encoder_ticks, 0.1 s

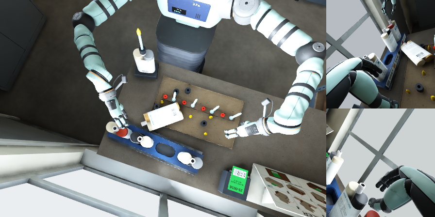R joints 76 52 -49 86 86 -45 34, 661 -92 287, 25 42 -87, 80 42 43, 26, tips 13 21 104, 18 58 105, 3 60 105. L joints 77 83 -60 81 146 -79 -5, 549 341 272, -14 -15 -98, -73 68 0, 65, tips 12 -1 104, 18 -79 105, 4 -78 105. Torso joints 229. Base. Camera 721 90 1061, -20 -7 -98, -31 95 0
2910,2643,1487,3021,3023,1534,2439,26,13,21,104,18,58,105,3,60,105,2929,2994,1364,2965,3711,1148,1994,65,12,-1,104,18,-79,105,4,-78,105,229,0,0,2048

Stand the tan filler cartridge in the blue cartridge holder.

2814,2629,1527,3022,3099,1642,2190,31,13,17,104,18,61,105,3,62,105,2929,2994,1364,2965,3710,1148,1994,65,12,0,104,18,-79,105,3,-78,105,229,0,0,2048
